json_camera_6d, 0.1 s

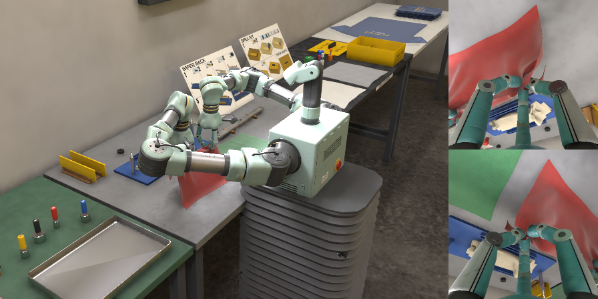R -56 -16 1903, -4 87 50, -56 39 -73, 3, tips 0 -3 145, 11 8 142, -10 8 144. L -156 55 1771, -4 87 50, -57 39 -72, 3, tips 0 7 144, 10 -6 143, -8 -5 143. Base. Camera 1822, 0 -88 -48
{"right": {"position": [-0.056, -0.016, 1.903], "rotation": [0.825, 0.306, -0.475, -0.564, 0.392, -0.727], "gripper": 0.003, "thumb": [0.000, -0.003, 0.145], "index": [0.011, 0.008, 0.142], "middle": [-0.010, 0.008, 0.144]}, "left": {"position": [-0.156, 0.055, 1.771], "rotation": [0.823, 0.308, -0.478, -0.567, 0.392, -0.724], "gripper": 0.003, "thumb": [0.000, 0.007, 0.144], "index": [0.010, -0.006, 0.143], "middle": [-0.008, -0.005, 0.143]}, "base": [0.000, 0.000, 0.000]}

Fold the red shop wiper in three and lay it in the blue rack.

{"right": {"position": [-0.054, -0.069, 1.894], "rotation": [0.823, 0.350, -0.448, -0.563, 0.394, -0.726], "gripper": 0.011, "thumb": [0.000, 0.017, 0.131], "index": [-0.006, -0.003, 0.130], "middle": [0.014, -0.008, 0.126]}, "left": {"position": [-0.156, 0.002, 1.761], "rotation": [0.820, 0.352, -0.451, -0.567, 0.390, -0.726], "gripper": 0.008, "thumb": [0.000, -0.010, 0.133], "index": [-0.012, 0.007, 0.127], "middle": [0.012, 0.006, 0.128]}, "base": [0.000, 0.000, 0.000]}
